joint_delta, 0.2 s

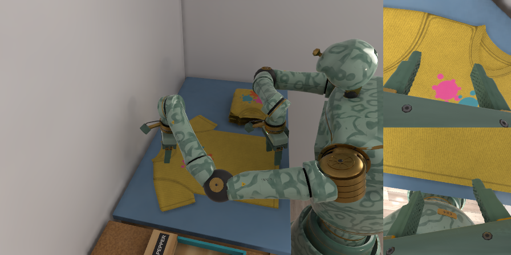R joints 102 -2 -79 114 -126 124 38, 312 59 897, -11 -2 -99, 58 -82 -4, 65. L joints 88 22 -47 73 108 -143 -55, 668 209 899, 17 4 -98, 57 -82 6, 67. Torso joints 185. Base. Camera 234 827 1614, 36 -69 -63, -90 -44 -3

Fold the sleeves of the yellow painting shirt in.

R478455488470470497587500 L480482529477433523376496 B500500500
